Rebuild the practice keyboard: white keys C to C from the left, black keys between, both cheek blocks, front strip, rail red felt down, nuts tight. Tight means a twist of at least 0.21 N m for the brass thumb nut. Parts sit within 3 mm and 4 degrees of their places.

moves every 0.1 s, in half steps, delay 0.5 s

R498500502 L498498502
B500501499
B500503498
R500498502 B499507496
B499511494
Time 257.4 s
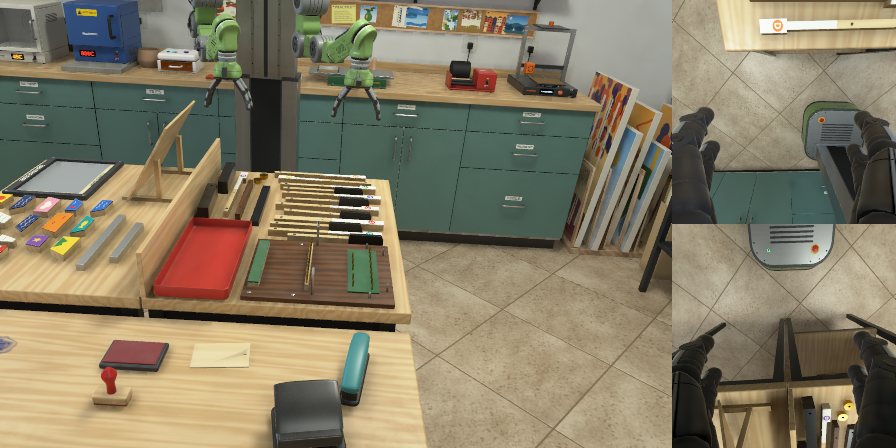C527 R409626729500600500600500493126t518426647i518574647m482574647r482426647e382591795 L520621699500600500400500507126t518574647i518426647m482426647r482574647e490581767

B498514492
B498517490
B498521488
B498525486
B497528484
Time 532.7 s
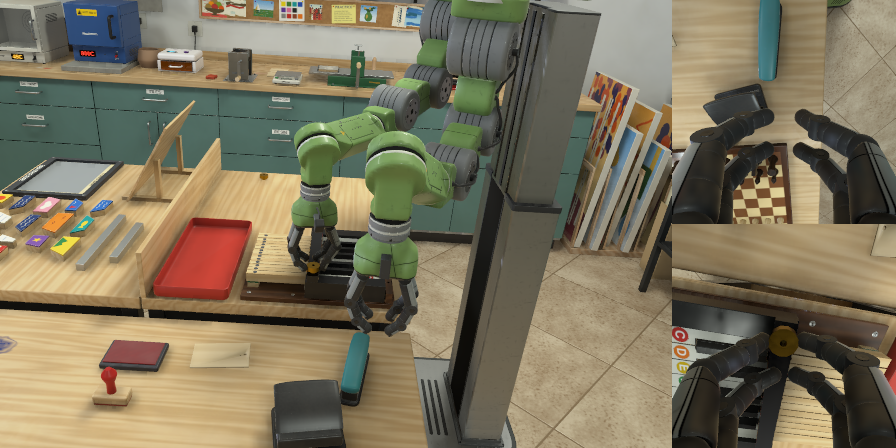C527 R492648500500600500402500483022t519481647i518519647m482507642r482494642e535580565 L520627422500600500599500488018t519517647i518483646m482483646r482517646e553588488

R511498489498616501500t499515494i500480492m500495498r500505498
R508498488500614500500t499514495i500481493m500496498r500504498
R506498487500614500500t500513495i500483494m500498499r500503499
R503498486500614500500i500484494r500502499
R499498485500616500500t500512496m500499500r500501500
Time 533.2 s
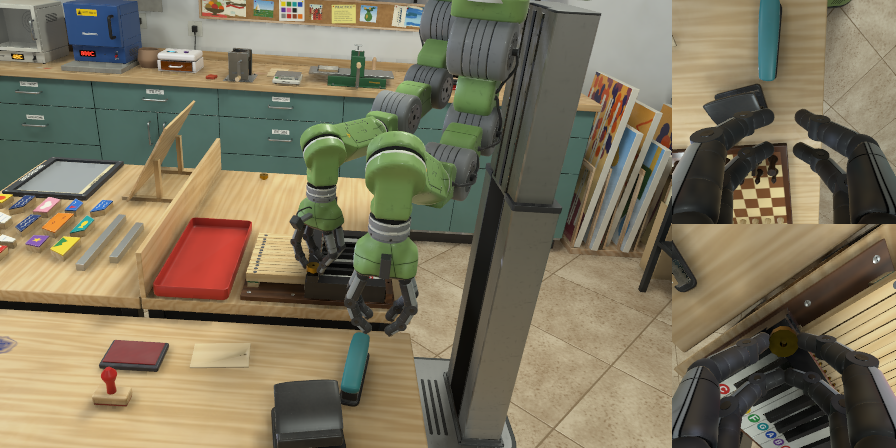C527 R496648499500600500422500563022t519481647i518519647m482506642r482494642e537583565 L520627422500600500599500488018t519517647i518483646m482483646r482517646e553588488

R495498487498614501500i500485495
R491498488499616503500
R490498491500616500500t500511496m500499499r500501499
R487498494500614500500i500485495
R486498497498614501500i500486495m500501500r500500499
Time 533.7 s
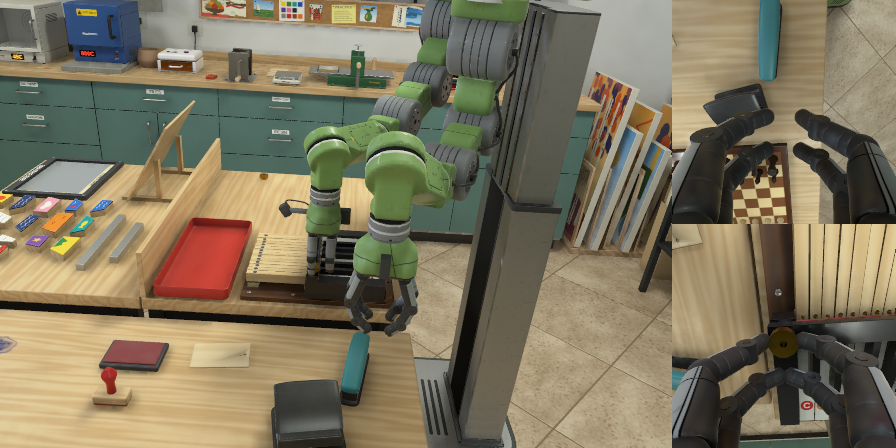C527 R497648495500600500517500599022t518481647i518519647m482507642r482494643e537585562 L520627422500600500599500488018t519517647i518483646m482483646r482517646e553588488

R485498499498614501500m500499500
R484498504500614500500i500484494r500502499
R486498508500614500500t500513496i500481493m500496499r500504499
R487498511501616502500m500496498
R489498515501616502500
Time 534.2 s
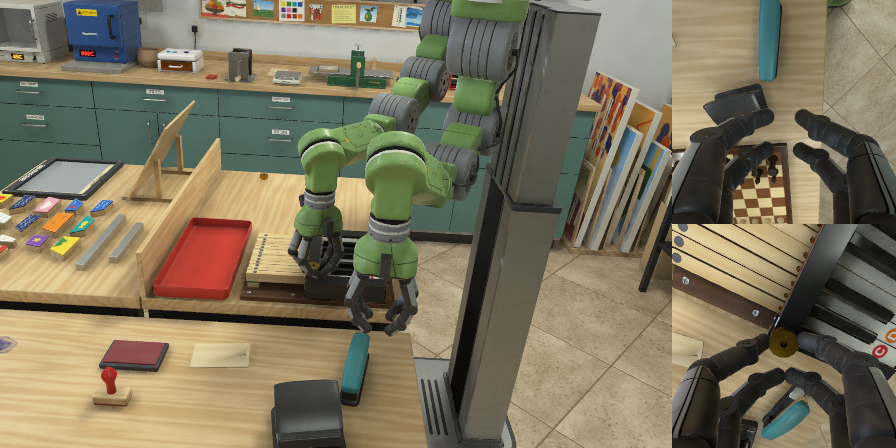C527 R494648492500600500594500534023t518481647i518519647m482507643r482493643e535583558 L520627422500600500599500488018t519517647i518483646m482483646r482517646e553588488

R491498516498614501500t500512496i499483494m500498499r500502499
R494498517498614501500t500510496i499485495m500501500r500499500
R499498520500614500500t500509497i499487496m500502501r500498501
R501498519500614500500t500508497i499488496m500503501r500497501
R505498519500614500500i499488496m500502501
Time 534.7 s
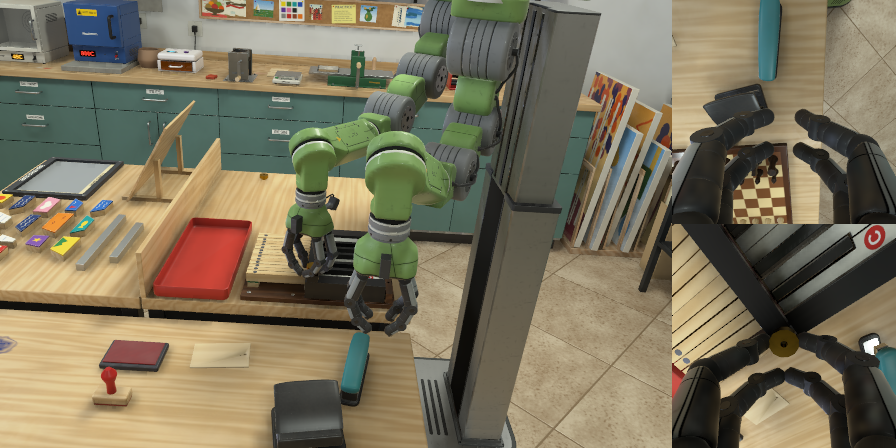C527 R490648493500600500576500435023t518481647i518520647m482507643r482494642e532582558 L520627422500600500599500488018t519517647i518483646m482483646r482517646e553588488

R509498518500614500500i499488496
R511498517500614500500t501510496i499486495m500499499r500501499
R511498513500594500500t500505499i499493498m500499500r500501500
R507498508500556500500t499500500i500500501m500499500
R501498502500500500500t499499500i500501500m500502500r500499500
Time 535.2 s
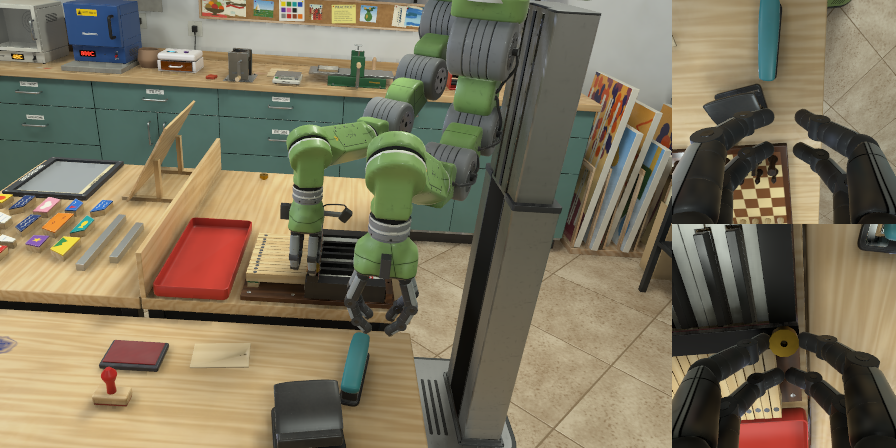C527 R489648497500600500481500402023t518481647i518520647m482509643r482492643e532587561 L520627422500600500599500488018t519517647i518483646m482483646r482517646e553588488

R494498496500438500500t500499500i500502500m500503500r500497500
R490498491500398500500t500498499i500502499m500504500r500496500
R493498488500384500500t500497500i500503500m500504501r500496501
R497498486500384500500t500495500i500506500m500510502r500489502
R501498485500384500500t500497500i500504500m500511503r500488503
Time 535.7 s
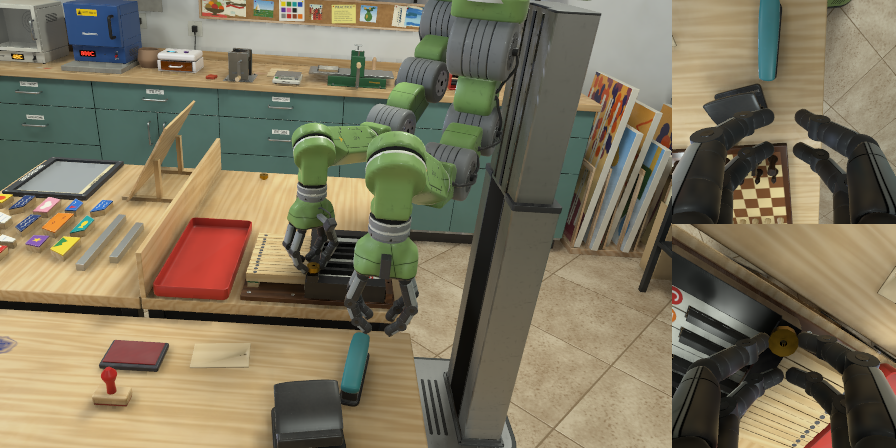C527 R491648500500600500415500448024t519480647i518520647m482509643r482492643e534591564 L520627422500600500599500488018t519517647i518483646m482483646r482517646e553588488

R503498486498386501500m500510502r500489502
R508498486498384501500i500500499m500506501
R510498488500384500500m500504500
R515496488500384500500
R516498492500386500500m500501500r500499500
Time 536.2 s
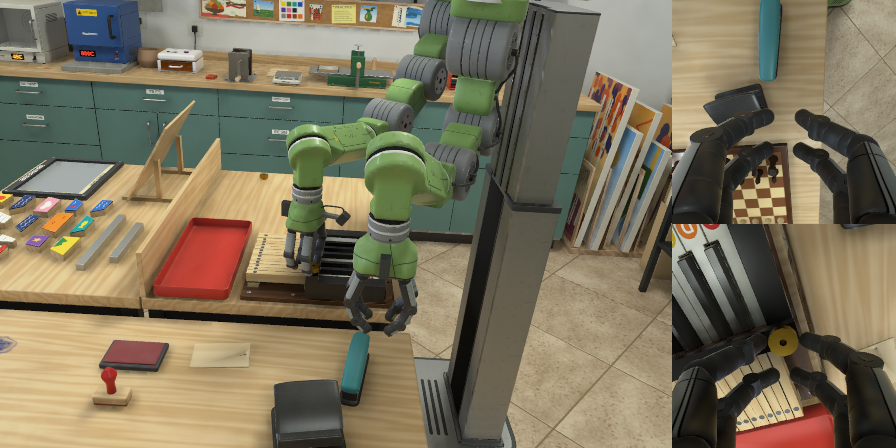C527 R488648497500600500478500402032t518476647i518524647m482514644r482486644e532587561 L520627422500600500599500488018t519517647i518483646m482483646r482517646e553588488

R518498495500386500500
R519500499500384500500
R520498501498384501500
R519498506498384501500
R519498510500384500500
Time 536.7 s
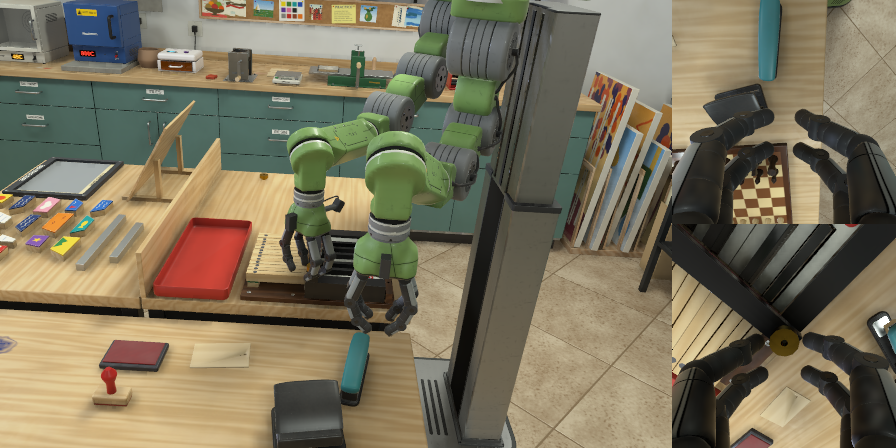C527 R490648493500600500575500434035t518474647i518526646m482525646r482476646e532582558 L520627422500600500599500488018t519517647i518483646m482483646r482517646e553588488

R518498513500386500500t501500499
R515498516500384500500
R511500517500384500500
R507498519500386500500
R503498520501384502500
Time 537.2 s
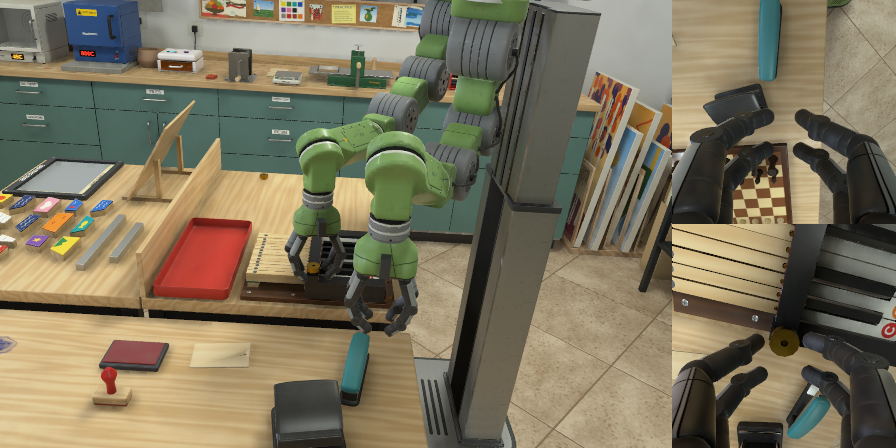C527 R494648492500600500594500533035t518474647i518526646m482525646r482475646e535583558 L520627422500600500599500488018t519517647i518483646m482483646r482517646e553588488

R500498522501384502500
R497500520500386500500
R494500517502384499500
R490498514502384499500
R487498511500384500500
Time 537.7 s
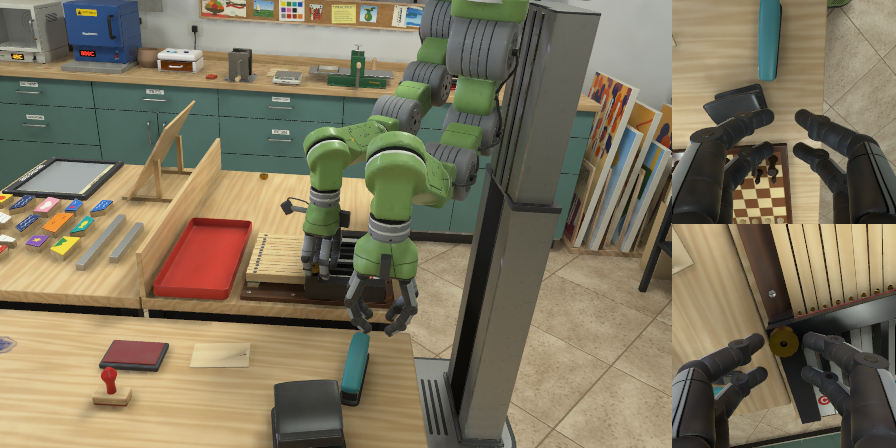C527 R497648495500600500517500599035t519475646i518526646m482525646r482475646e537585562 L520627422500600500599500488018t519517647i518483646m482483646r482517646e553588488

R486498509500384500500t500505500i500495500m500495500r500505500
R485498506500384500500t500510500i500490500m500491500r500509500
R488496502500410500500t500508498i500487497m500488497r500512497
R494498502500454500500t499500500i500499500m500500501r500500501
Ri500501500m500498501r500502501
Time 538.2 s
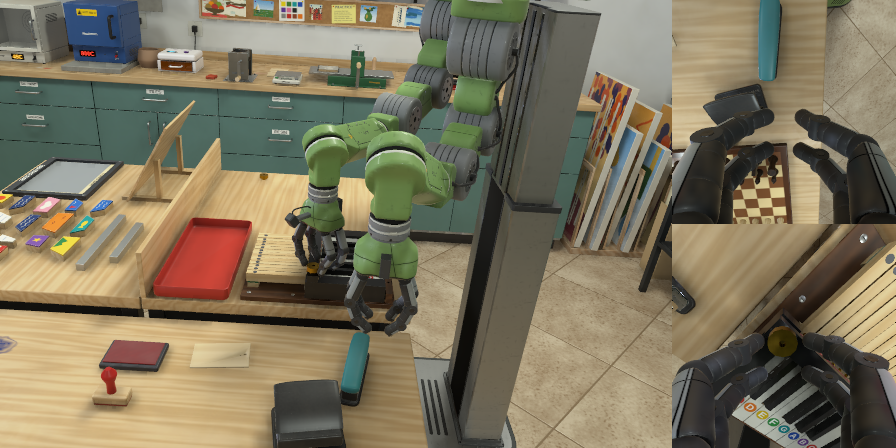C527 R496648499500600500429499571035t519474646i518526646m482525646r482475646e537584565 L520627422500600500599500488018t519517647i518483646m482483646r482517646e553588488

Rt500512496i500485495m500488496r500512496
R503498503t500525489i500467483m500468483r500532483
Rt500535481i500454470m500458470r500542470
R503498503500508500500t500530484i500459475m500473482r500527482
R510498503500548500500t500528486i500462478m500476486r500523486
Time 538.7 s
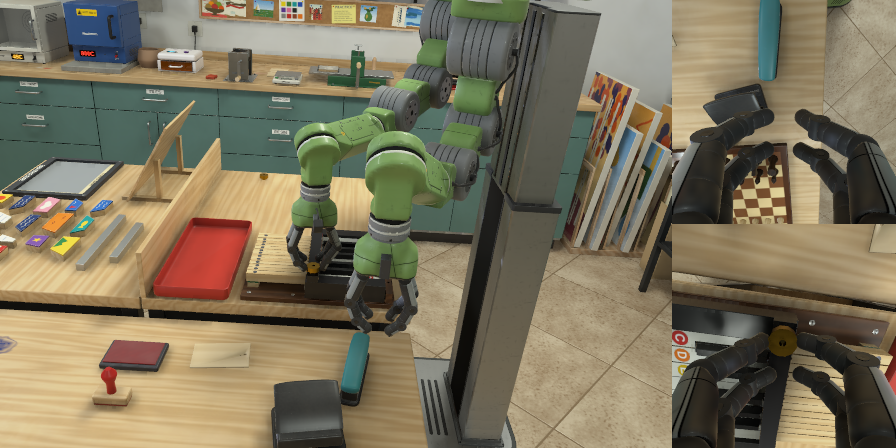C527 R492648501500600500401500484023t519480646i518519646m482516645r482484645e535580565 L520627422500600500599500488018t519517647i518483646m482483646r482517646e553588488

R515498501498590501500t500526488i500464481m500479489r500521489
R518498497498610501500t500524489i500466483m500481490r500519490
R518496495500614500500t500523490i500468484m500482490r500518490
R516498492500614500500t500521491i500470485m500484491r500516491
R513498489500614500500t500520492i500472487m500486493r500514493
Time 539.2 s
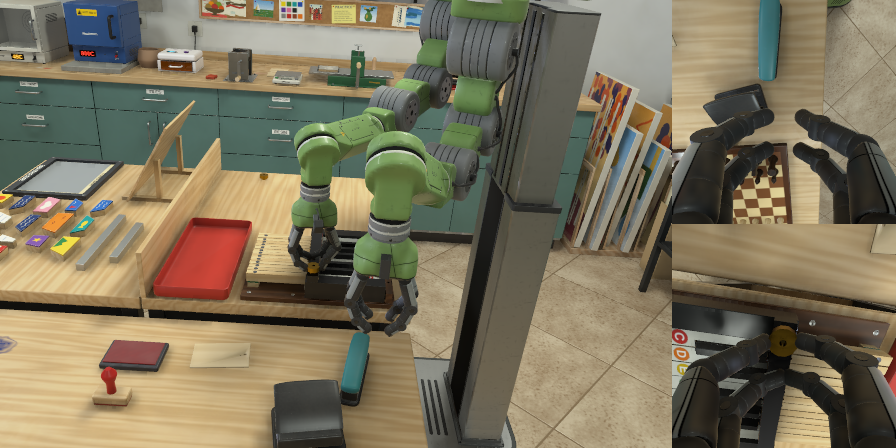C527 R492648501500600500401500486019t518482646i518517645m482505641r482495640e535581565 L520627422500600500599500488018t519517647i518483646m482483646r482517646e553588488

R510498488500614500500t501519493i500473488m500487494r500513494
R507498485500614500500t501518493i500475488m500488494r500512494
R503498484500616500500t501517493i500476489m500489495r500511495
R499498485499616503500t500515494i500478491m500491496r500509496
R495498487499614503500t500514495i500479492m500493497r500507497
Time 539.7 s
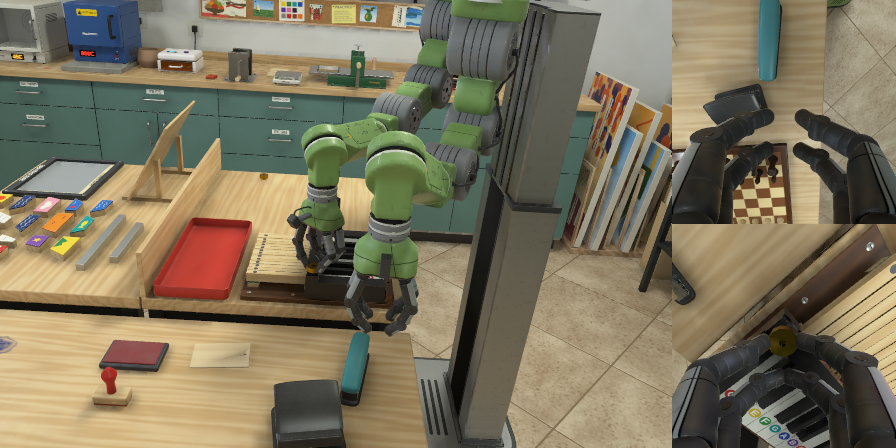C527 R496648499500600500430500572020t518482646i518517646m482505642r482495642e537585565 L520627422500600500599500488018t519517647i518483646m482483646r482517646e553588488

R491498488500614500500t500513495i500481492m500494497r500506497
R488498490500614500500m500495497r500505497
R486498492498614501500t500512496i500482493m500496498r500504498
R486498497498614501500t500511496i500483493
R483498500500616500500
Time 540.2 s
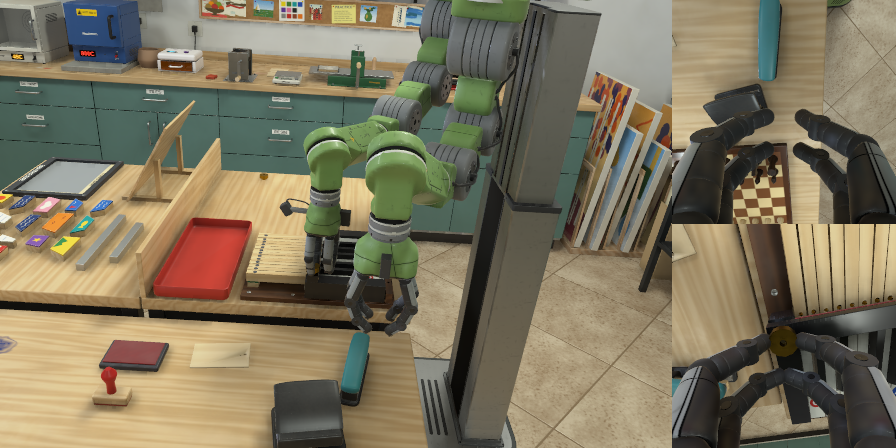C527 R497648495500600500528500596020t518482646i518518646m482506642r482494642e537585561 L520627422500600500599500488018t519517647i518483646m482483646r482517646e553588488

R484500504500614500500
R486498508501614502500
R485498512501616502500
R488498513498614501500
R491498516498614501500
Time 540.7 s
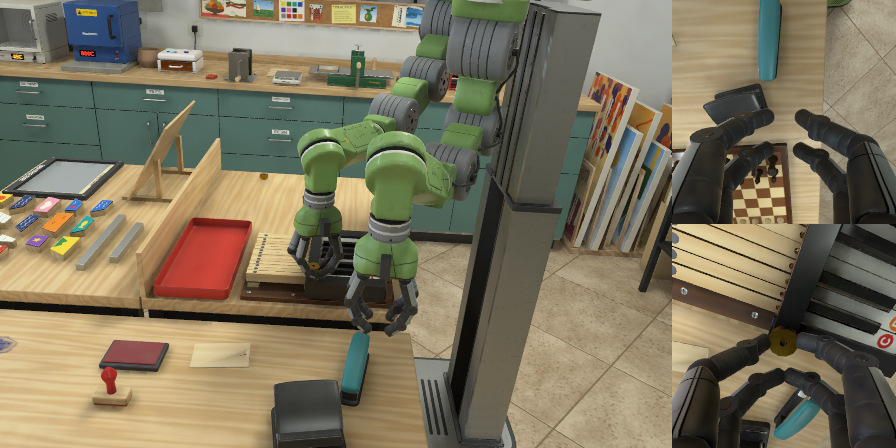C527 R494648492500600500597500523021t518482646i518518646m482506642r482494642e534583558 L520627422500600500599500488018t519517647i518483646m482483646r482517646e553588488

R494498519500614500500
R497498520500614500500
R501498519500614500500
R503498520500614500500
R507498519500614500500
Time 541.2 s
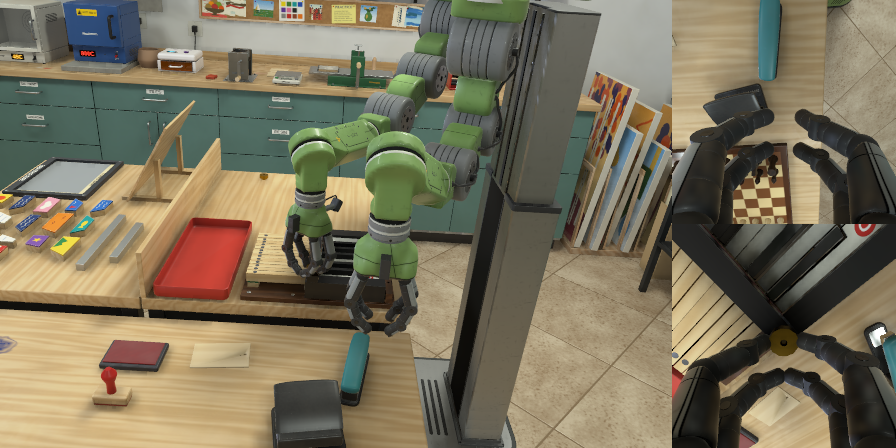C527 R490648493500600500575501434021t518482646i518519646m482506642r482494642e532583558 L520627422500600500599500488018t519517647i518483646m482483646r482517646e553588488

R511498517500614500500
R512498515500608500500t500509497i500486496m500497499r500503499
R511498511500576500500t500503499i500495499m500499500r500501500
Rt500499500i500501500m500501500r500499500
R497500499500466500500i500501500m500501500r500499500
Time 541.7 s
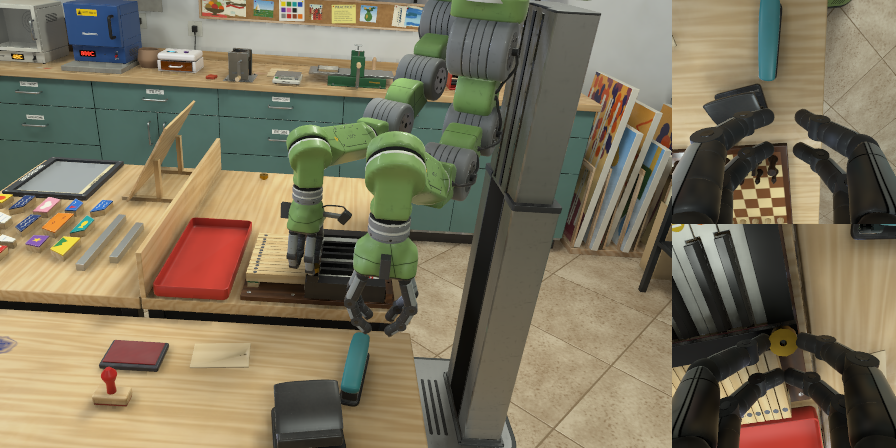C527 R489648497500600500471500404021t518482646i518518646m482506642r482494642e532587561 L520627422500600500599500488018t519517647i518483646m482483646r482517646e553588488

R491500493500412500500t500498500i500502500m500502500r500498500
R491498488500386500500t500498500i500502500m500503500r500498500
R494496485500380500500t500495500i500506500m500508501r500492501
R499498485500382500500t500494499i500507499m500513502r500487502
R503498484498382501500t500497500i500504500m500513503r500487503
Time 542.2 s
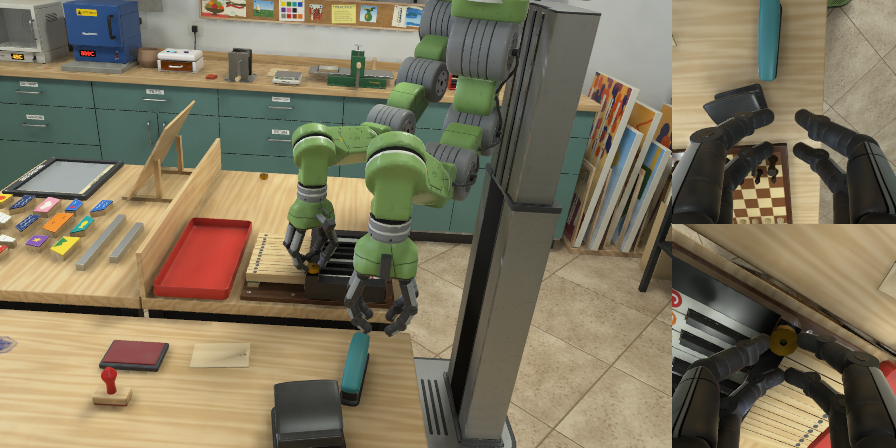C527 R491648500500600500413500451023t518481647i518519647m482507643r482493643e534591564 L520627422500600500599500488018t519517647i518483646m482483646r482517646e553588488

R507498485498382501500i500501500m500510503r500490503
R508496486500382500500m500506502r500494502
R513498489500382500500r500496501
R515498490500382500500m500502500
R519498495500382500500
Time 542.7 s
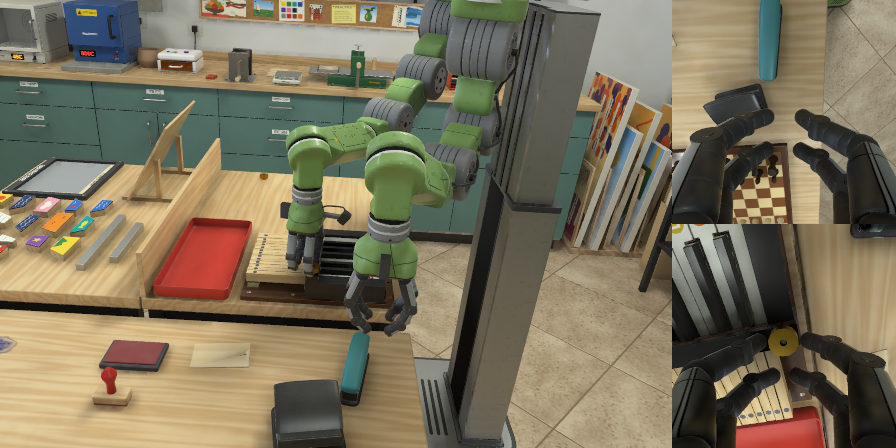C527 R488648497500600501490501401034t518475647i518525647m482514644r482486644e532586560 L520627422500600500599500488018t519517647i518483646m482483646r482517646e553588488

R518496497500382500500
R520500503500382500500
R519498506498382501500
R521498509500382500500
R517498511500382500500
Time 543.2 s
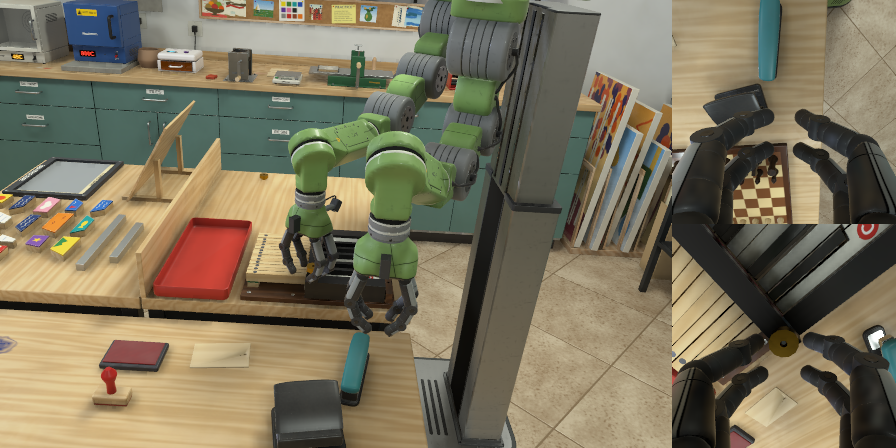C527 R490648493500600500577500436036t518474647i518526647m482524647r482476647e532582558 L520627422500600500599500488018t519517647i518483646m482483646r482517646e553588488

R514498514500382500500
R511500517500382500500
R508498521500382500500
R504498522500382500500
R501498521500382500500
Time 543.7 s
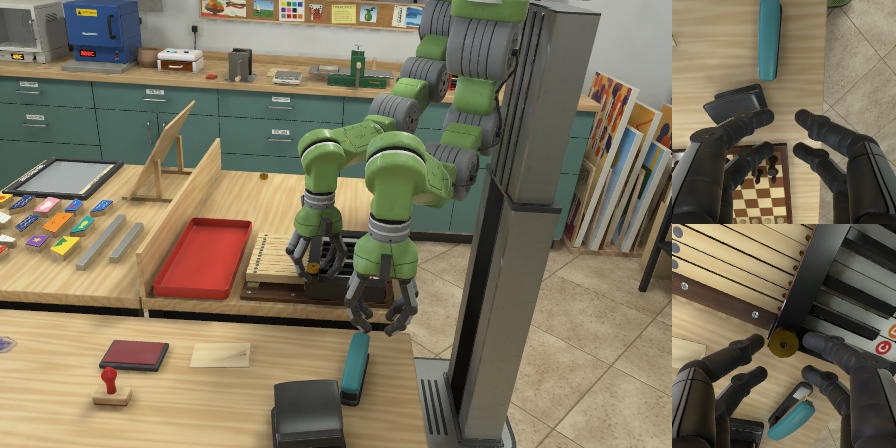C527 R495648492500600500587500549036t518474647i518526647m482525646r482475647e535584559 L520627422500600500599500488018t519517647i518483646m482483646r482517646e553588488

R497500520500382500500
R494500517500382500500
R490498514501382502500t501503500i500497500m500498500r500503500
R487498511501382502500t501505500i500495500m500495500r500505500
R486498509500390500500t500505500
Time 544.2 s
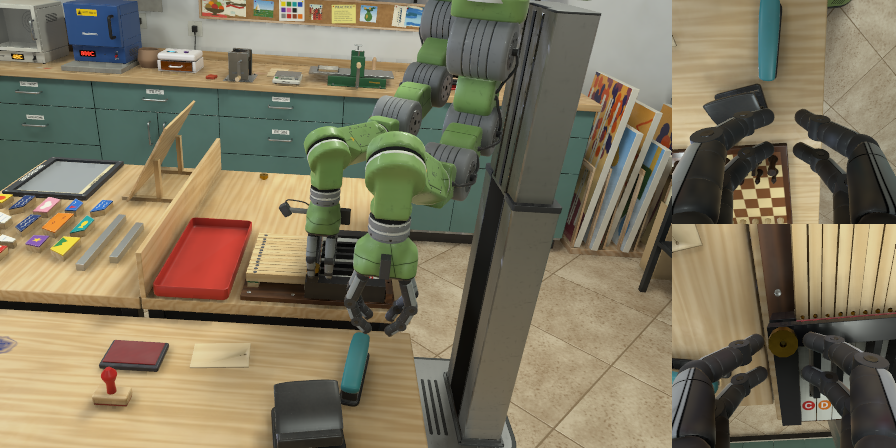C527 R497648496500600500497500600036t518474647i518526647m482525646r482475647e538586563 L520627422500600500599500488018t519517647i518483646m482483646r482517646e553588488

R491498505500430500500t500505500i500495500m500495500r500505500
R499498503500474500500t500505500i500495500m500495500r500505500
Rt500501500i500495500m500495500
Rt500506498i500492498m500493498r500507498
R503498503500508500500t500517493i500477490m500479491r500521491
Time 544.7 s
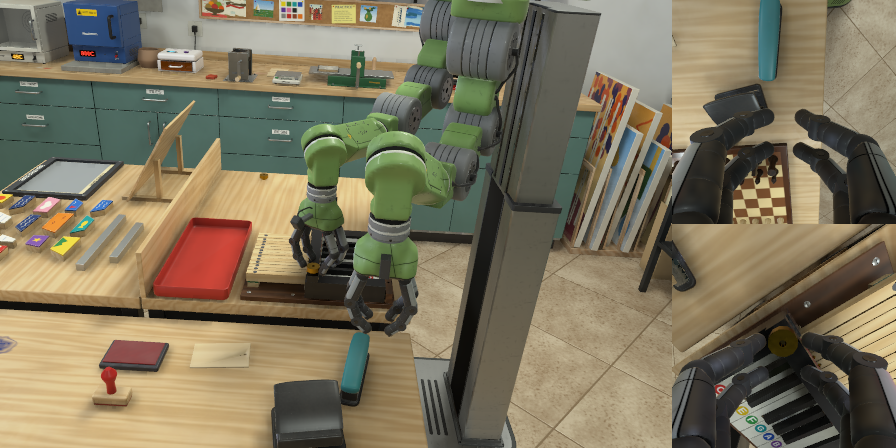C527 R495648500499600500415500553033t518476647i518525647m482525646r482476647e537584565 L520627422500600500599500488018t519517647i518483646m482483646r482517646e553588488

R509498501500544500500t500529485i500462478m500466479r500535479
R514498497500584500500t500535479i500454468m500462472r500538472
R515498494500604500500m500469477r500531476
R514496492500608500500t500536479i500453467m500468477r500532476
R511496489500608500500r500532477
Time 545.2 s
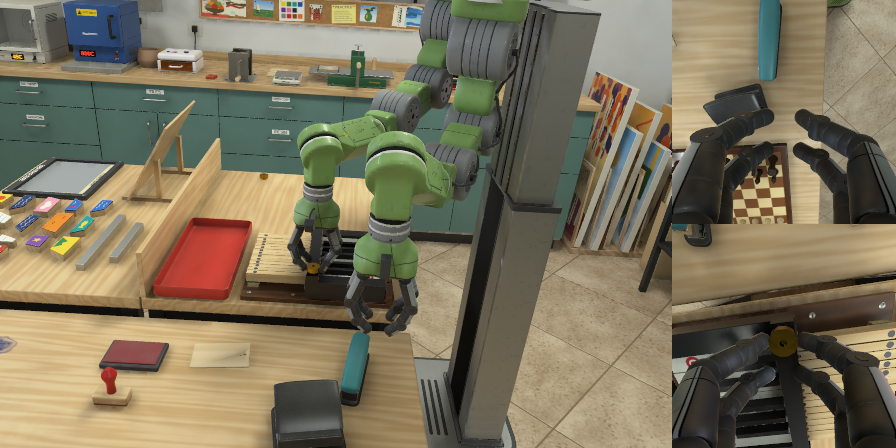C527 R493648500500600500401500514023t519480647i518519647m482516646r482484646e536583565 L520627422500600500599500488018t519517647i518483646m482483646r482517646e553588488

R508498488498608501500
R506496487499606503500
R504496488501608502500
R499496487500608500500
R495496487498608501500
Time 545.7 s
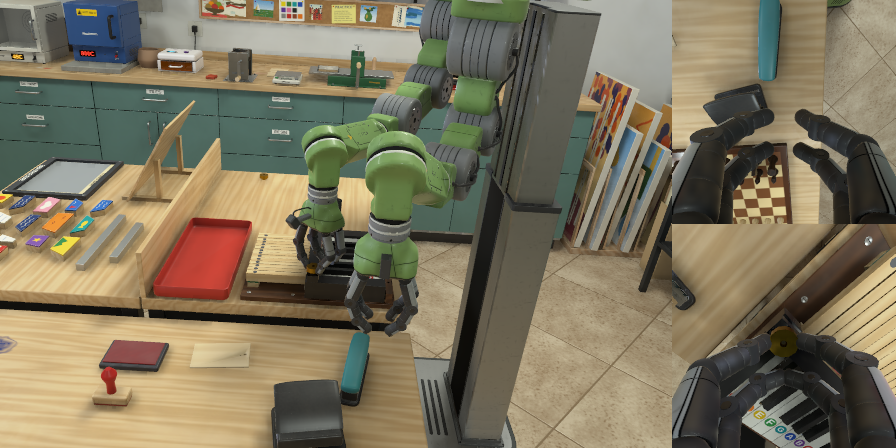C527 R496648499500600500434500575019t519483646i518518646m482505640r482495641e537585565 L520627422500600500599500488018t519517647i518483646m482483646r482517646e553588488

R494496489498608501500
R490496491499608503500
R489496493500608500500
R488496496500608500500
R487496499500608500500
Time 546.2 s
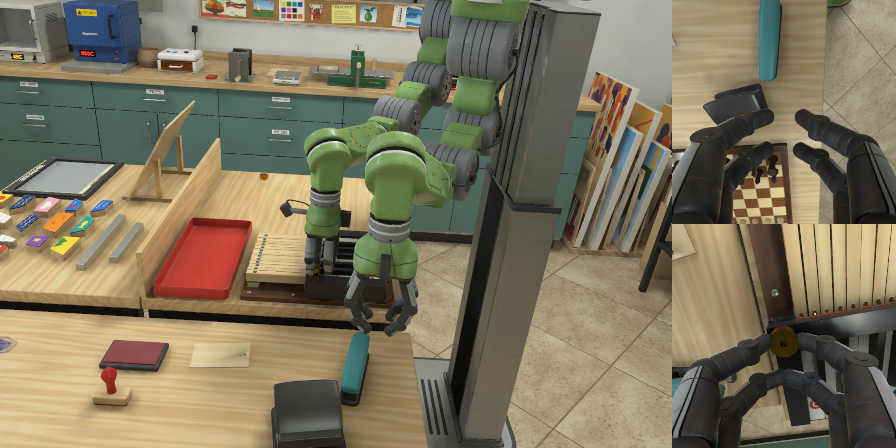C527 R497648495500600501517499599019t518483646i518518646m482505641r482495641e537585561 L520627422500600500599500488018t519517647i518483646m482483646r482517646e553588488

R485496501501608502500
R487496505501608502500
R488496507499602503500
R490496508498578501500
R496496506500548500500
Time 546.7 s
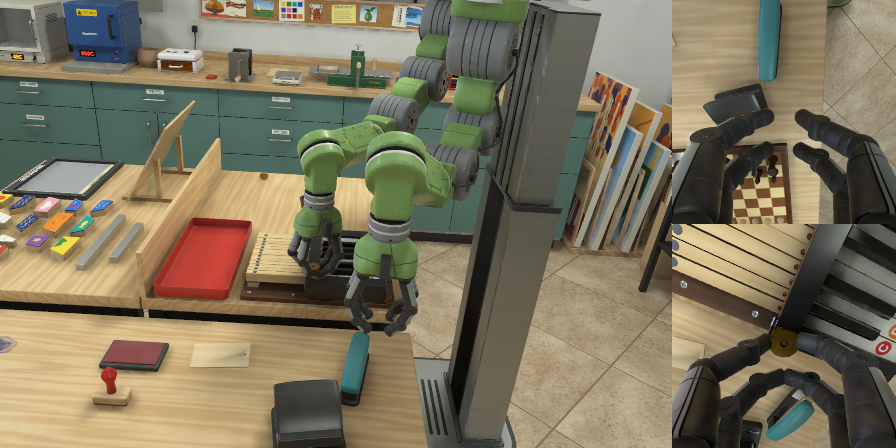C527 R494648492500600500595500531019t518483646i518518646m482505641r482495641e534583558 L520627422500600500599500488018t519517647i518483646m482483646r482517646e553588488

R500496504500522500500
hold
R501496502500502500500
hold
hold
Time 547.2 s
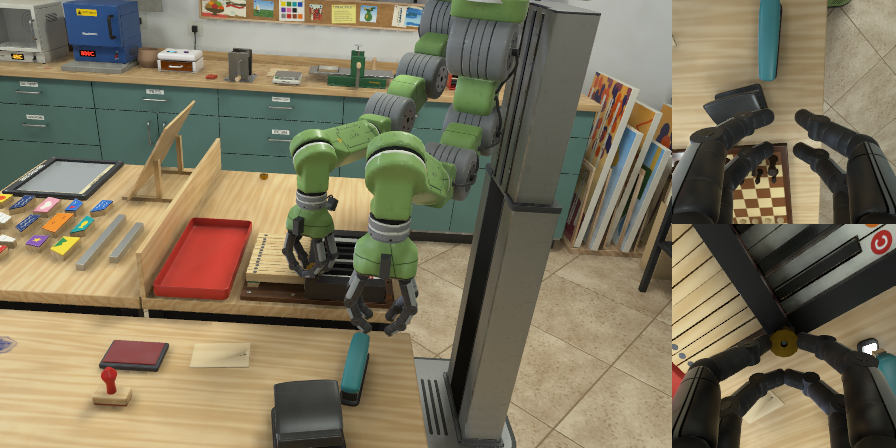C527 R490648492500600500583500445019t518483646i518518646m482505641r482495641e532583558 L520627422500600500599500488018t519517647i518483646m482483646r482517646e553588488

R500496504500526500500
R497496508500550500500
R495496510500560500500
R497496510500560500500
R497496510501560502500
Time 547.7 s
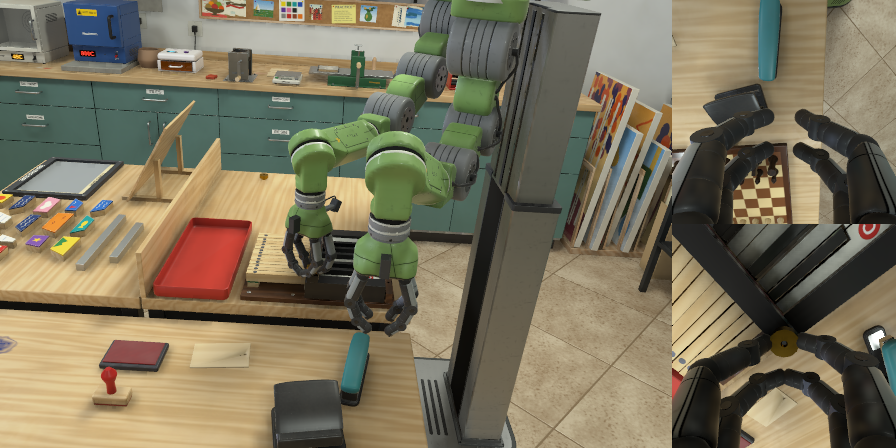C527 R490648493500600500577500437019t518483646i518518646m482505641r482495641e532583558 L520627422500600500599500488018t519517647i518483646m482483646r482517646e553588488

R497496510501558502500
R499496509500550500500
R501496508500540500500
R500496506500524500500t503535480i499453467
Ri498452467
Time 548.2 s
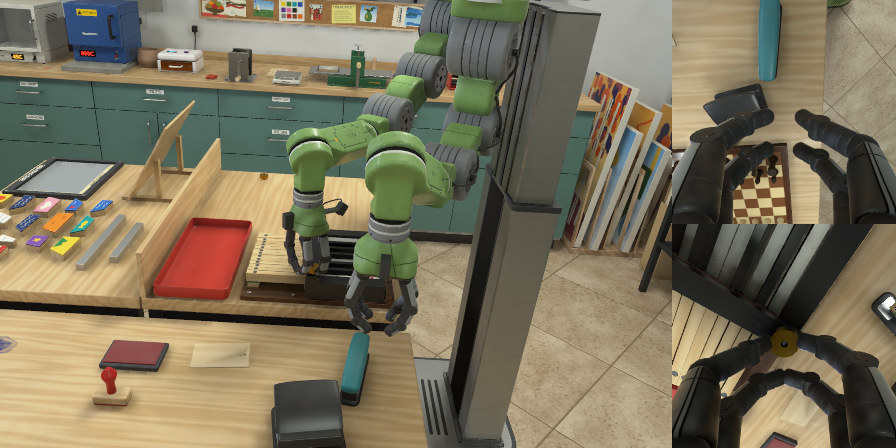C527 R489648494500600500548500412019t517483646i518518646m482505641r482495641e532584559 L520627422500600500599500488018t519517647i518483646m482483646r482517646e553588488

Ri498452467
Ri498452467
Rt502527486i498461478m500475484r500526484
Rt501510497i499485495m500491496r500510496
Rt500499500i500500501m500500501r500500501
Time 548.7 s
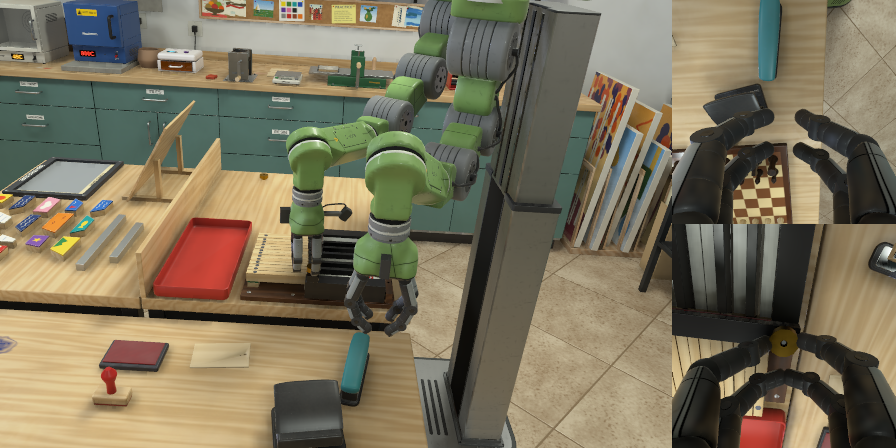C527 R488648496500600500512500401019t516483646i518518646m482505641r482495641e532585560 L520627422500600500599500488018t519517647i518483646m482483646r482517646e553588488

Rt500499500i500501500m500501500r500499500
Rt500498499i500501499m500501499r500499499
R503500503i500501499m500501499r500499499
Rt500495500i500504499m500508501r500492501
Rt501493500i500507500m500514503r500486503
Rm500515504r500485504
Rt501498500i500502500m500512503r500488503
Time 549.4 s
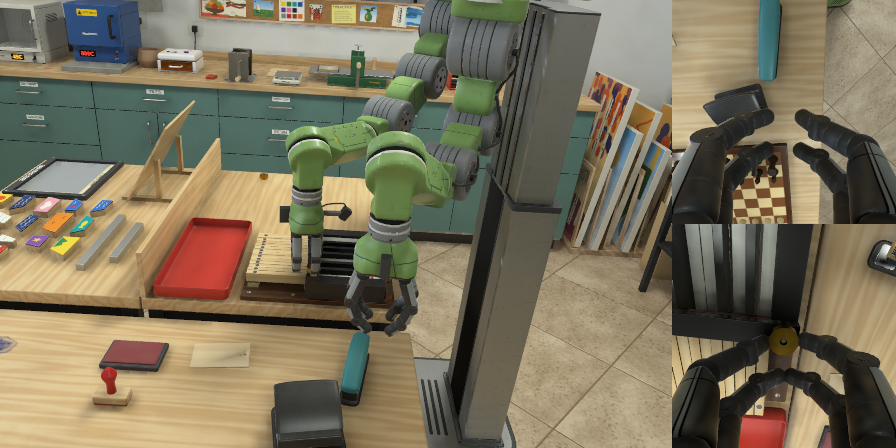C527 R488648496500600500511500401024t517480647i518521647m482507642r482493643e532585560 L520627422500600500599500488018t519517647i518483646m482483646r482517646e553588488

Rm500507502r500493502
Ri500499500m500504501r500496501
hold
Rr500498500
hold
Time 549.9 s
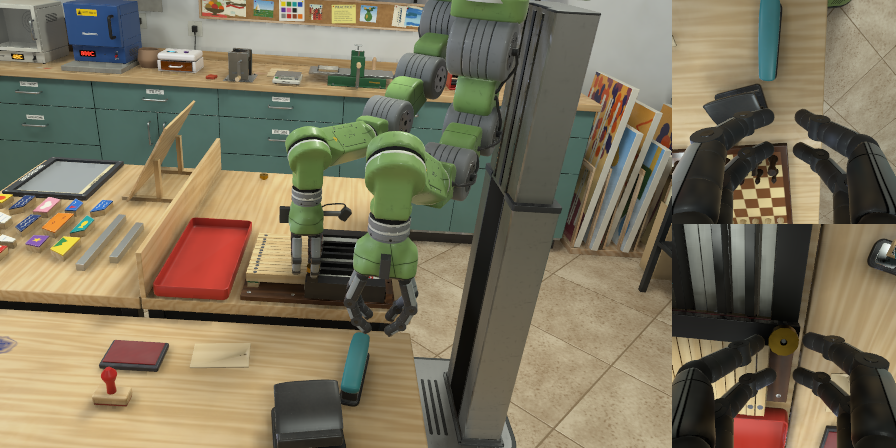C527 R488648496500600500511500401035t517475646i518526646m482516643r482484644e532585560 L520627422500600500599500488018t519517647i518483646m482483646r482517646e553588488

Rr500499500
R503492503
R501484504
R500474511
R498466522500498500500r500501500
R489464551500494500500r500501500
R479466581500490500500r500500501
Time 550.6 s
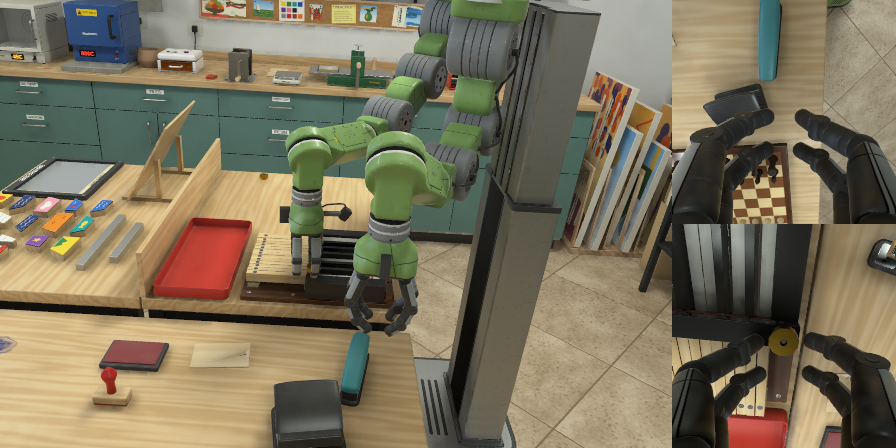C527 R488648496500600500511500401037t518474646i518526646m482526646r482474646e532585560 L520627422500600500599500488018t519517647i518483646m482483646r482517646e553588488

R473480609500486500500r500499500
R468492625502484499500
R467500632502484499500
R465500633502484499500
R465502633504484499500
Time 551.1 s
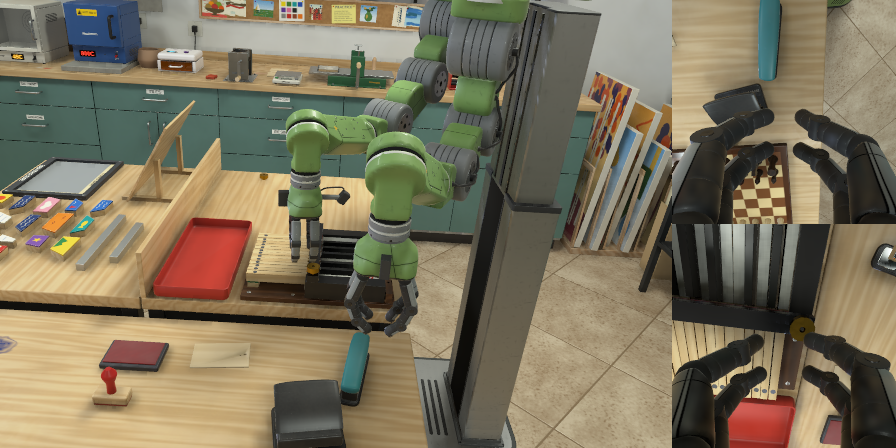C527 R487641500499600500513500401037t518474646i518526646m482526646r482474646e532588564 L520627422500600500599500488018t519517647i518483646m482483646r482517646e553588488

R467500632504484499500r500501500
R465500633502484499500
R465500633502484499500
R465502633502484499500
R465502633502484499500
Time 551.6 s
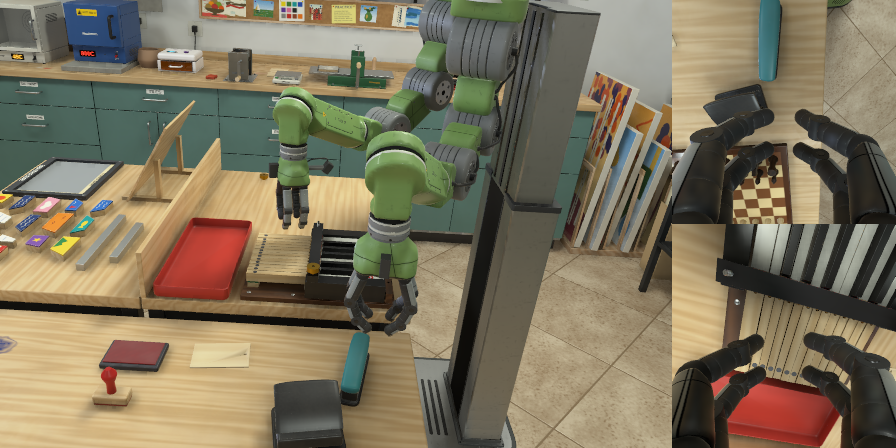C527 R478639535499600499528499404037t518474646i518526646m482526646r482473646e534598583 L520627422500600500599500488018t519517647i518483646m482483646r482517646e553588488

R465500633502484499500
R465500633503484501500
R467500632503484501500
R468500634502484499500
R466500635502484499500
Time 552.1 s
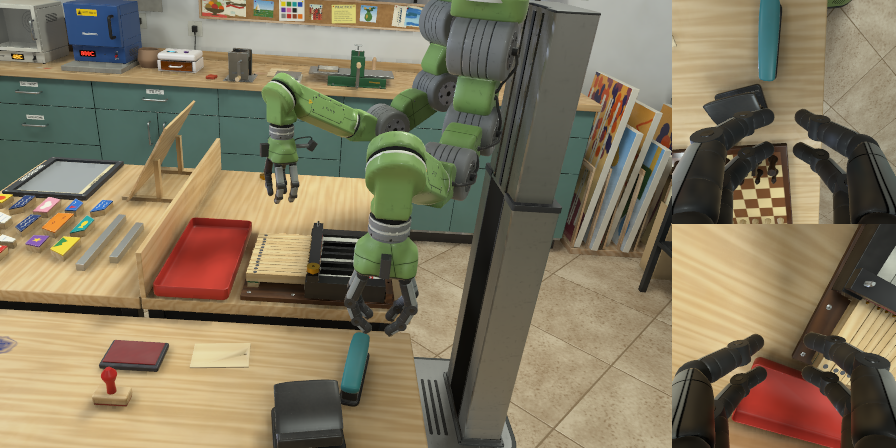C527 R468639570500600498542499409037t518474646i518526646m482526646r482474646e536601600 L520627422500600500599500488018t519517647i518483646m482483646r482517646e553588488

R465502633503484501500
R465506633503484501500
R465512633503482501500
R466532635503482501500
R467554632503484501500
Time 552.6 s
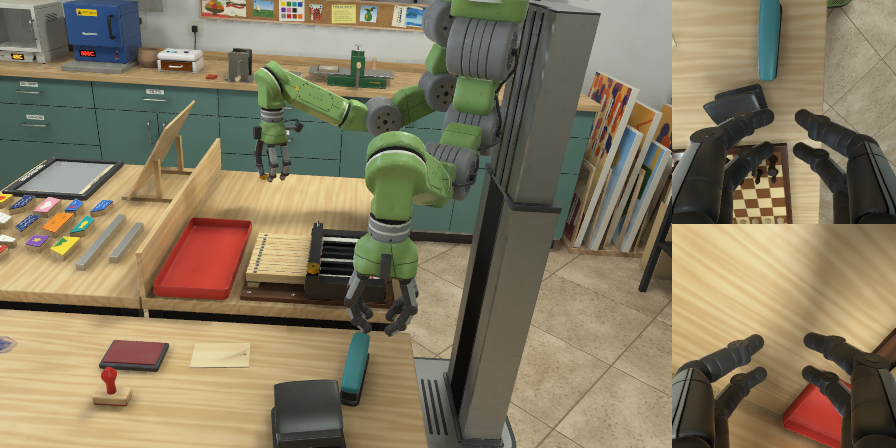C527 R460639601500600499553499415037t518474646i518526646m482526646r482474646e533599612 L520627422500600500599500488018t519517647i518483646m482483646r482517646e553588487

R470570623501486502500
R472574607501488502500
R480558578501490504500
R489536549
R497516525
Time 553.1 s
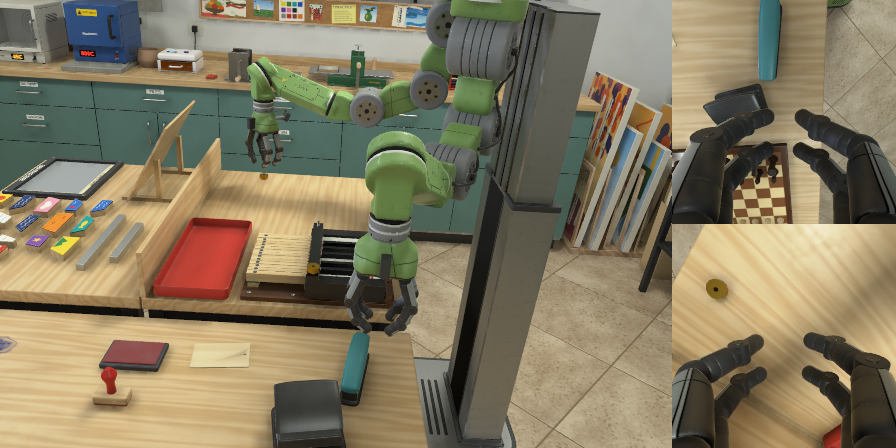C527 R450644640501600499567499426037t518474646i518526646m482526646r482474646e525596624 L520627422500600500599500488018t519517647i518483646m482483646r482517646e553588487

R500504506
hold
hold
hold
hold
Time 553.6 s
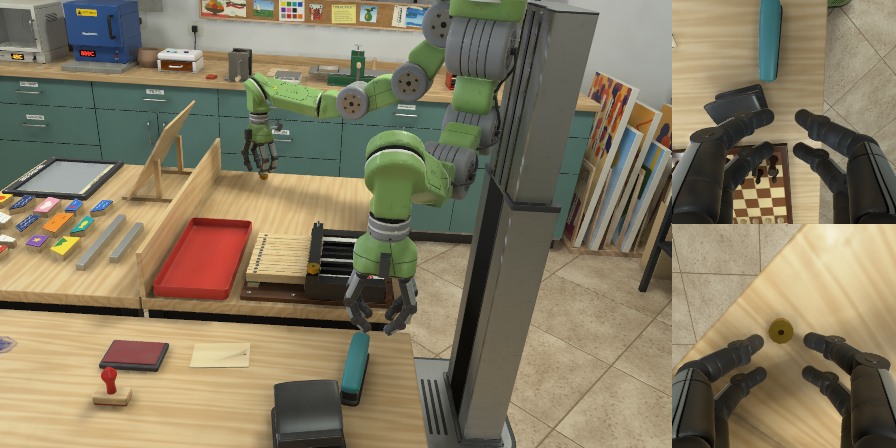C527 R444659661501600499573499432037t518474646i518526646m482526646r482474646e517594636 L520626423500600500599500488018t519517647i518483646m482483646r482517646e553588487

hold
R502500499
hold
hold
hold
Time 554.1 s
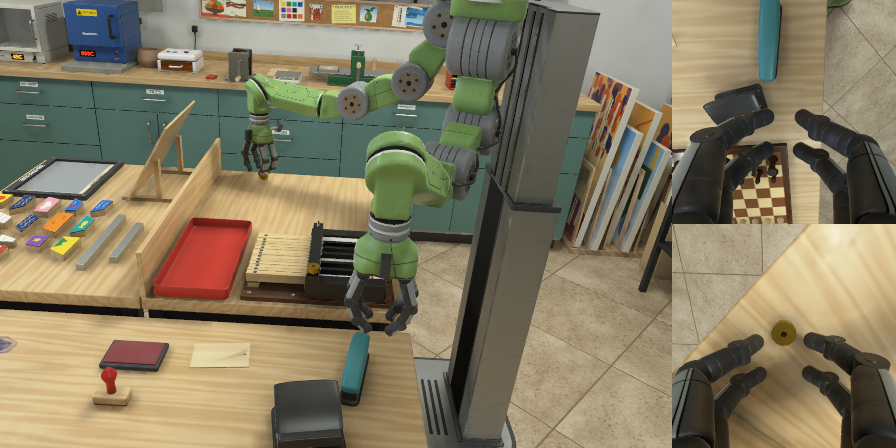C527 R444659661500600500573500432037t518474646i518526646m482526646r482474646e517594636 L520627422500600500599500488018t519517647i518483646m482483646r482517646e553588487

R503508501500498500500
R503516501
R502522499
R500522500
R500516500
R503510501t501502500i500498500m500498500r500502500
R503504501t501504500i500496500m500496500r500505500
Ri500496500
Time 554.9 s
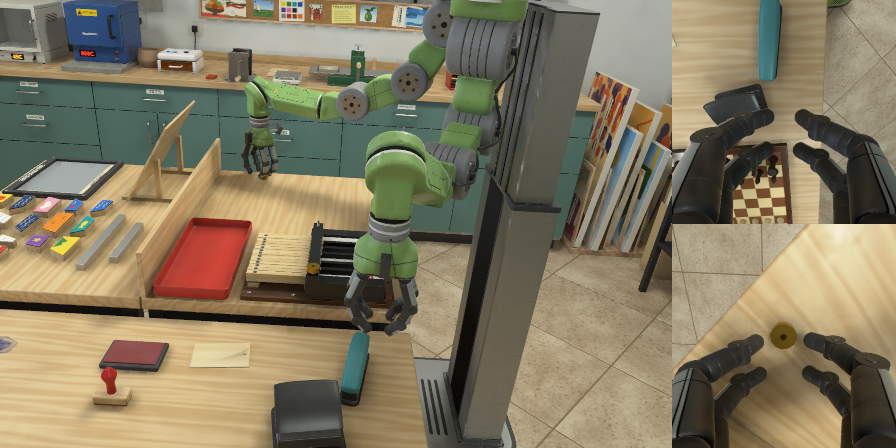C527 R444662661500600500574500432037t518474646i518526646m482526646r482474646e517595636 L520626422500600500599500488018t519517647i518483646m482483646r482517646e553588487

Rt500504500i500496500m500496500r500504500
Rt500504500i500496500m500496500r500504500
Rt500504500i500496500r500504500
Rt500501500i500501500m500496500r500504500
Rt500499500i500501500m500496500r500504500
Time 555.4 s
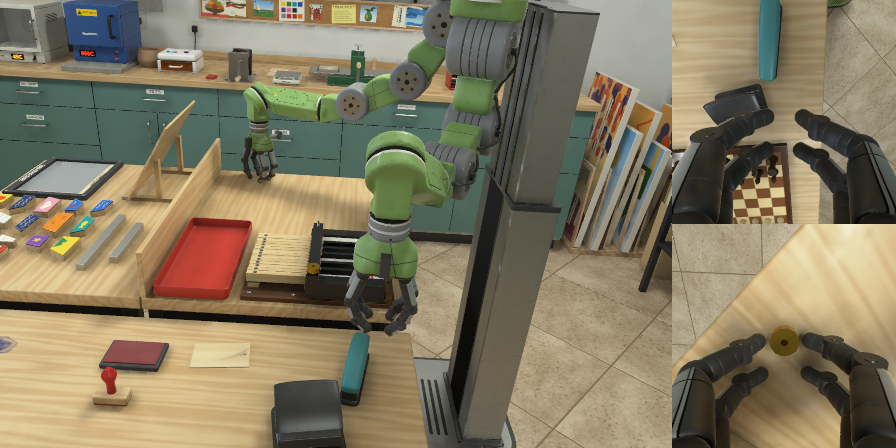C527 R444665661500600500574500432032t519477646i518524646m482523646r482477646e517595636 L520626422500600500599500488018t519517647i518483646m482483646r482517646e553588487

Rr500504500
Rm500496500r500504500
Rm500496500r500505500
hold
Rm500496500r500505500
Rm500496500r500505500
Rr500505500
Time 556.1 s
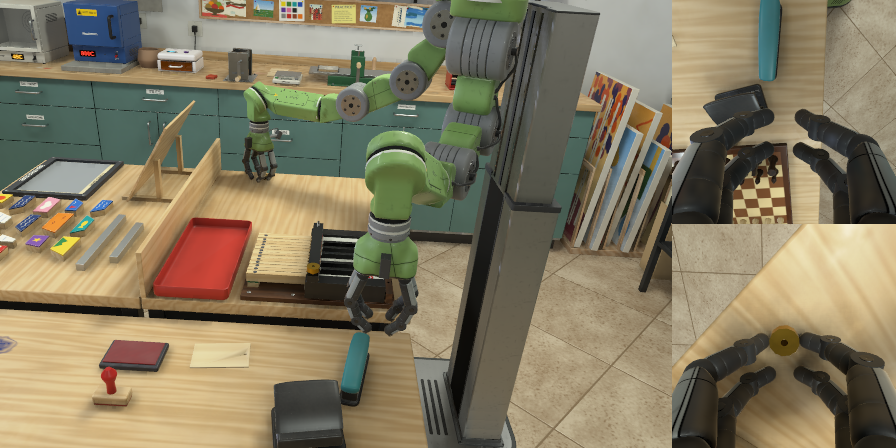C527 R444665661500600500574500432028t519479646i518523647m482517646r482484646e517595636 L520626422500600500599500488018t519517647i518483646m482483646r482517646e553588487

Rm500496500r500505500
Rm500496500r500504500
Rm500496500
Rm500495500
Rt500504499i500494498m500495498r500506497
